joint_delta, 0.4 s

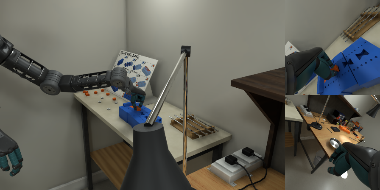R joints 48 38 -64 122 25 -91 71, 487 -89 126, 1 3 -100, 100 -6 1, 18, tips 15 30 124, 23 63 126, 6 63 126, -10 41 66. L joints 32 34 -6 71 -5 -83 45, 595 596 75, -13 17 -98, -54 -84 -7, 0, tips 15 -36 124, 16 -56 125, 7 -45 63, -10 -43 56. Torso joints 429. Base. Camera 1098 -532 595, -36 87 -34, 92 39 0

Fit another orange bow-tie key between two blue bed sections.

R500500500500500500500499t500500500i500500500m500500500r500500499 L464503517538500522525500t505479491i504521490m500500500r500500500 B500500500
